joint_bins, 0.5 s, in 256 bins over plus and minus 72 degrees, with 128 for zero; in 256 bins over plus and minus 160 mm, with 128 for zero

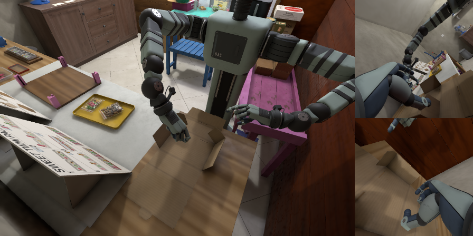R joints 110 13 54 69 20 -35 -85, 582 9 885, -1 4 -100, 23 97 4, 29, tips 13 11 91, 13 68 92, 5 36 62, -8 34 56. L joints 98 81 61 119 -5 -35 -99, 420 158 933, 14 -72 -68, -29 63 -72, 48, tips 12 2 104, 13 -80 104, 5 -37 62, -8 -34 56. Torso joints 650. Base. Camera 911 186 1380, -60 -33 -73, -51 86 3

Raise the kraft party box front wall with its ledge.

127 119 121 110 122 105 114 91 128 128 128 128 128 128 128 128 128 128 128 128 124 121 126 116 116 102 120 152 128 128 128 128 128 128 128 128 128 128 128 128 128 128 128 128
